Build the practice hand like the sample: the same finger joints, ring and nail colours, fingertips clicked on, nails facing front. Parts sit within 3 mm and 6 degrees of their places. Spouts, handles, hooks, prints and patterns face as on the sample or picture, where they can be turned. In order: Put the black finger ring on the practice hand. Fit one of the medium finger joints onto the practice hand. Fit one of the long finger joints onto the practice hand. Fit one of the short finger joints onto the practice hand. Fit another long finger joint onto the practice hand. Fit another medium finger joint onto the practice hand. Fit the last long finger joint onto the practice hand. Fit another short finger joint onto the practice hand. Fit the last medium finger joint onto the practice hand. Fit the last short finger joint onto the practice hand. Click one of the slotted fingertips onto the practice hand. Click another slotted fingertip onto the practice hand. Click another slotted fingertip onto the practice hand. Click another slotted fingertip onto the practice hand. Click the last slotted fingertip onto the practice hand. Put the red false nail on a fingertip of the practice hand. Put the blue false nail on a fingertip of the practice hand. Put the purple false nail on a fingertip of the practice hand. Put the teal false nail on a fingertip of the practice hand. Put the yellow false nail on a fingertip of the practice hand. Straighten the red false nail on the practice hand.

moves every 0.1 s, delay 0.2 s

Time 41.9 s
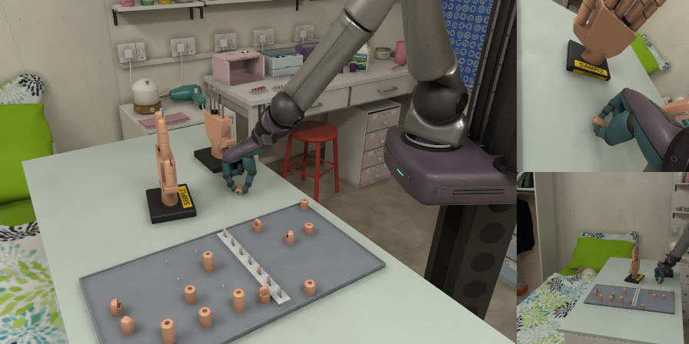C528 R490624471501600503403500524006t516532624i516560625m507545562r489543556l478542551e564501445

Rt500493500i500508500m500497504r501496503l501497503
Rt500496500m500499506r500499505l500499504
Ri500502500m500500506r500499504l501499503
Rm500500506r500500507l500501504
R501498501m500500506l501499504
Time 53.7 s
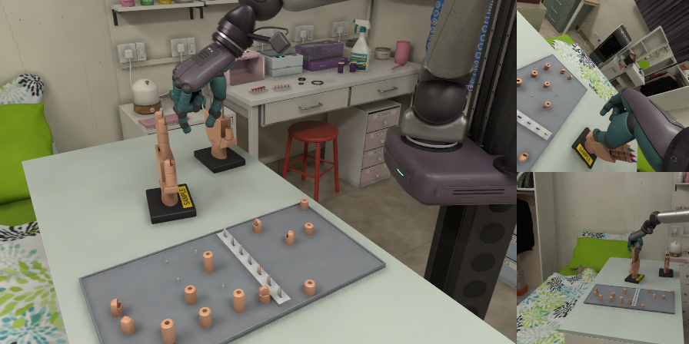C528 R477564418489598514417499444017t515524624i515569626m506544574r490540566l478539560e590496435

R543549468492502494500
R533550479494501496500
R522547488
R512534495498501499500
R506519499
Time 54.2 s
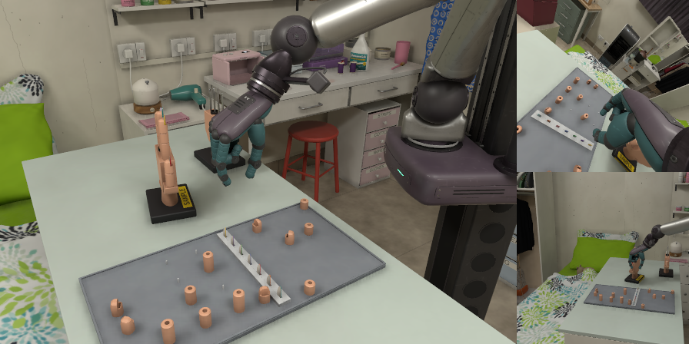C528 R495583401499600501415500447017t515524624i515569626m506544574r490540566l478539560e596496433

hold
hold
hold
hold
hold
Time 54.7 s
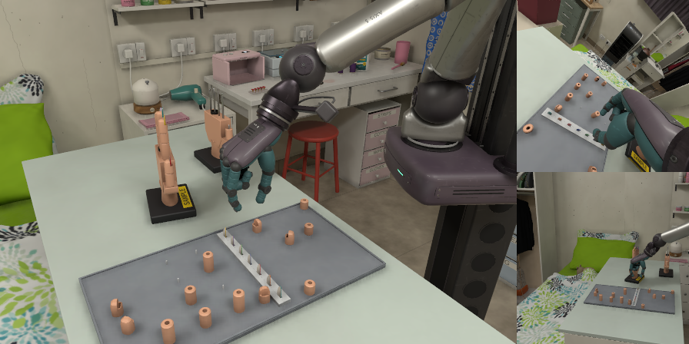C528 R497590400500600500415500447017t515524624i515569626m506544574r490540566l478539560e596496432

R500499500499499501500
R498498498498498502500
R496498495497498503500
R494496493496497505500
R492495491495497506500e493498505
R489494491494497508500e492498506
R486493492493498510500e491498506
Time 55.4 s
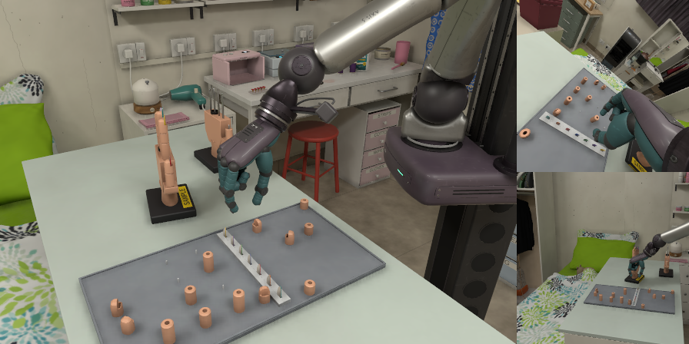C528 R495589397495600496417494445017t515524624i515569626m506544574r490540566l478539560e593495435

R484493493494499511500
R482492497495501512500
R482493501497503512500
R482494506498505511500e489496513
R484496511501506510500e489496513
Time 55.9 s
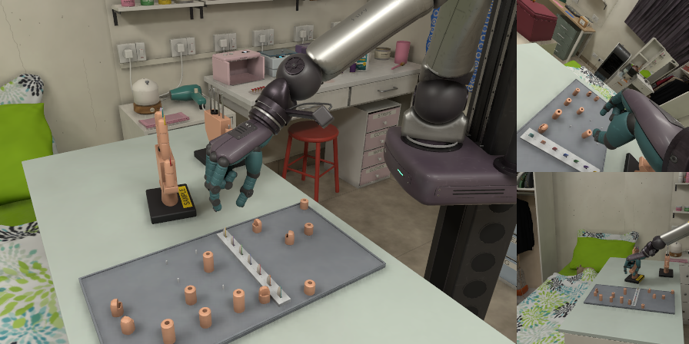C528 R488587394481597488420478445017t515524624i515569626m506544574r490540566l478539560e590494438

R486499516503508507500e488495515
R489501517504508504500e488495516
R494502516504508501500e488495517
R499504514504507498500e488495518
R504505512505506495500e489495519
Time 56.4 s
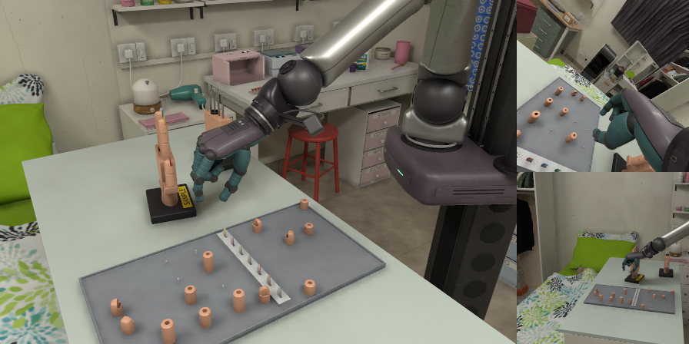C528 R482586399471595493417471452017t515524624i515569626m506544574r490540566l478539560e586493442

R509506510505504492500e490495520
R515506506504501490500e491496519
R519506503503499489500e493496518
R521505500502497488500e494496517
R522503497501496488500e495496516
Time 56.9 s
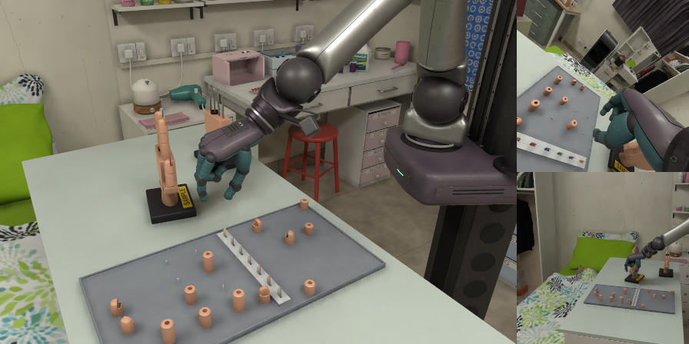C528 R485589403481598501412483456017t515524624i515569626m506544574r490540566l478539560e581490451

R522502495500495489500e496497514
R522500494500494490500e497497512
R519499494499495491500e498498510
R516498495499495493500
R512498496499496495500
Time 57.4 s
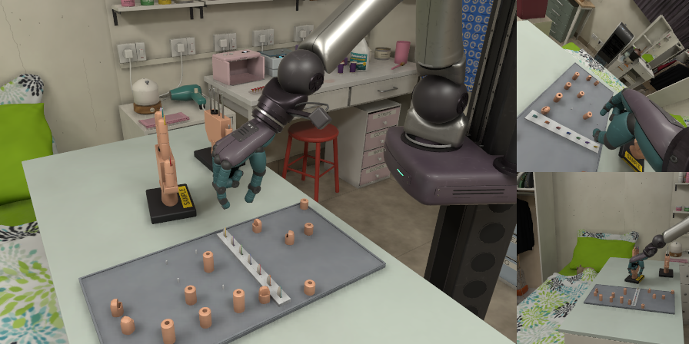C528 R494590402494600501413496451017t515524624i515569626m506544574r490540566l478539560e580489456

R508498498
hold
R502499500
hold
hold
hold
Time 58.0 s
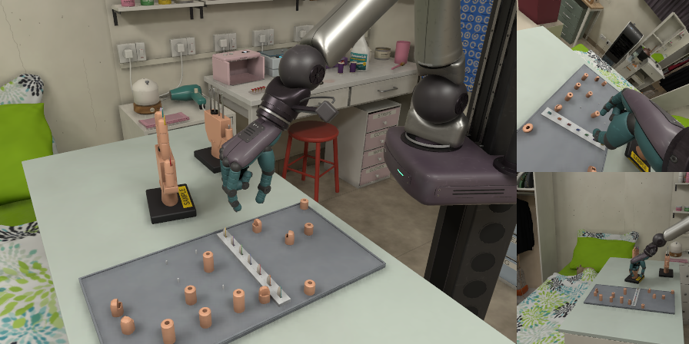C528 R497590400500600500415500447017t515524624i515569626m506544574r490540566l478539560e580489459

Rt500495501i500507501m499500505r500500502
Rt500483503i500520502m499505525r500497515l501497508
Rt500471501i503530500m497529545r498515544l500503531
Rt501469497i505529497m497552543r496550553l496530547
Rt501479496i506518496m498555526r495564539l491561536
Rm501535507r499549514l491558515
Rm501518500r501526499l499536496
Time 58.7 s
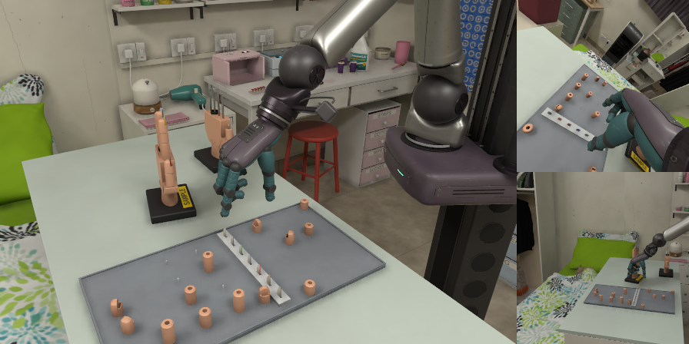C528 R497590400500600500415500447070t515498626i518598626m502567618r488552609l479542590e579489459

Rr502511498l501514494
Ri500504499m501504500l501507496
hold
R500499501t500510501i500496500m500493500r500494500l500494503
R496499500500498500500t500517501i500487501m500488500r500488500l500489505
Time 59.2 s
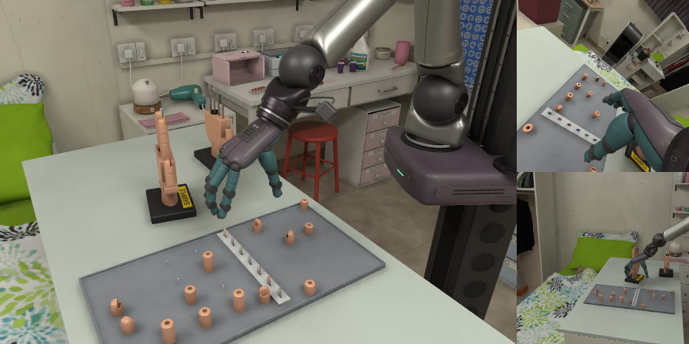C528 R497590400500600500415500447096t515488623i521603625m504606625r488606622l472601604e579489459

R489500500500495500500t500516501i500486501m500488500r500488500l500489505
R478507499500491500500t500513500i500489500m500488500r500489500l500489502
R469516498499487499500t500514500i500489500m500488500r500488500l500488501
R462529497499484499500t500514500i500489500m500488500r500488500l500489500
R460538497499483500500t500513500i500489500m500488500r500488500l500489500
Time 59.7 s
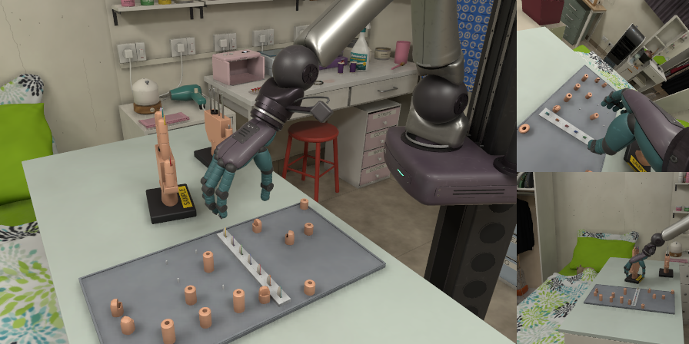C528 R494590399500600500418500443071t515505624i521590626m504593625r488594622l472589609e576490460

R467540497499486500500t500510500i500488500m500488500r500488500l500489500
R477537498499490500500t500509500i500488500m500488500r500488500l500496500
R488529499t500503500i500494500m500489500r500489500l500496500
R495522500t500502500i500494500m500495500r500495500
R498513501500499501500t500499500i500498500m500501500r500496500
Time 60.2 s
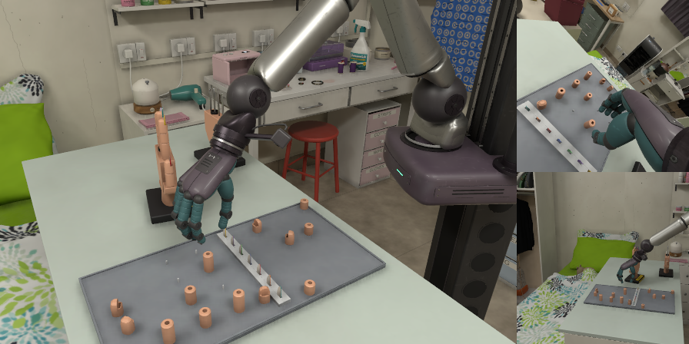C528 R480604398501600500431501428035t515523624i521572626m504574625r488575622l472572609e553501465

Rt500505499i500495499m500500499
Rt500502500i500499500m500498500
Rt500504499i500497499m500498500
Rt500508498i500495499m500497500
Rt500501500i500499500m500501500
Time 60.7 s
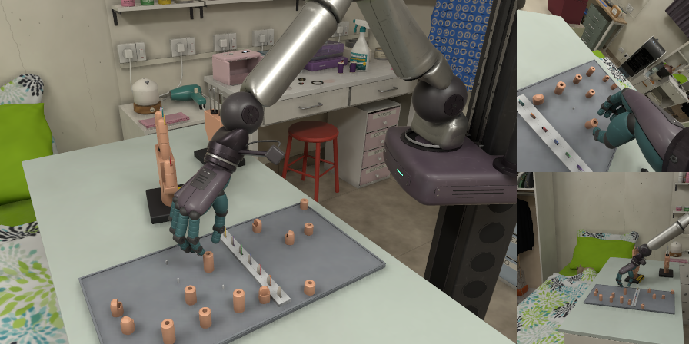C528 R478610398500600500433500426025t515527624i521566625m504569625r488567622l472570609e549505465

Rt499498501i500502500m500499500
Ri500504501
Rt500497501
hold
hold
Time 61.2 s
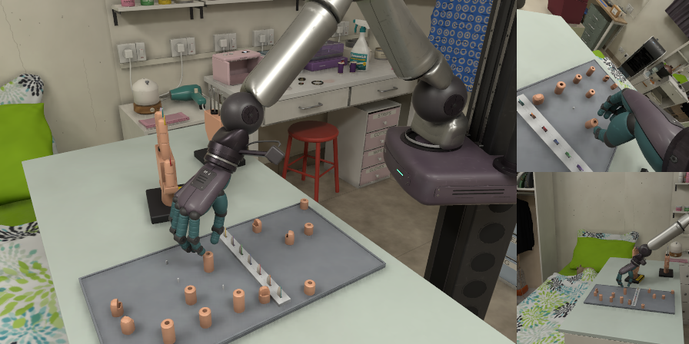C528 R478610398500600500433500426025t515527624i521567626m504567625r488567622l472570609e549505465

R501502501
R501506500
R501510500
R501513500t500506500i500494500m500496500r500495500l500495500
R501513501
R501511501i500494500m500495500r500495500l500494500
R501507501t500505500i500494500m500495500r500495500l501494500
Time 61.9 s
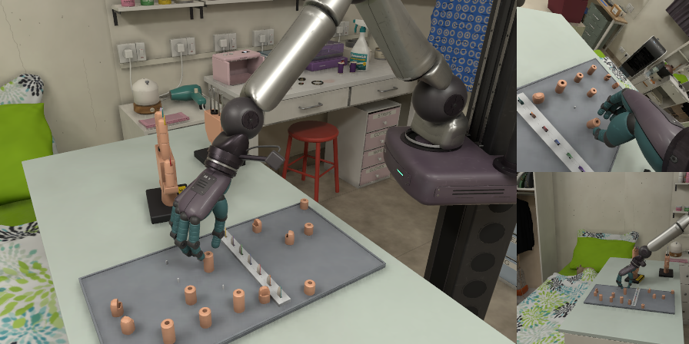C528 R478614398500600500433501426020t515529625i521564626m504565625r488565622l472568609e547507464

Rt500500499i500499500r500495500l501494500
Rm500495500r500495500l500494500
Rt500499499m500495500r500495500l500494500
Ri500499499m500495500r500495500l500494500
Rt500499500m500495500r500495500l500495500
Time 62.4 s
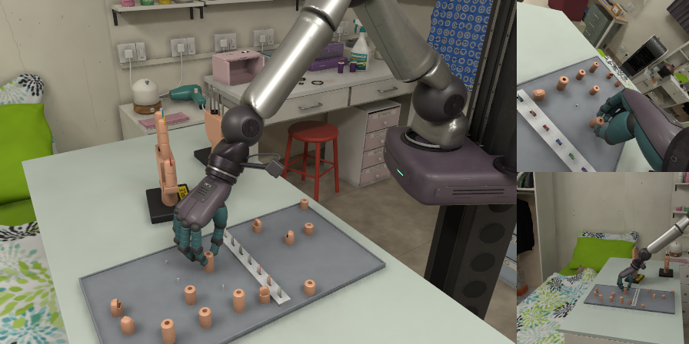C528 R478616398500600500433500426013t515532624i521561626m504559625r488558622l473559610e546507464

Ri500498500m500499500r500497500l500498500
Rt501505499i500496499
R501495501t501507499
R501488501
R500478502t500505499i500496499m500498499r500499500
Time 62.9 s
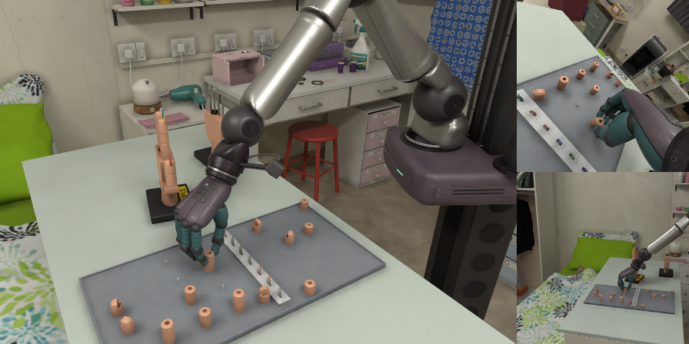C528 R478617398500600500433500426011t515531624i521560626m504555625r488552622l472554610e546507464

R500470504
R500460512
R501451524t501505499i499495499
R500446539499501500500t501507498i499494498
R500445551
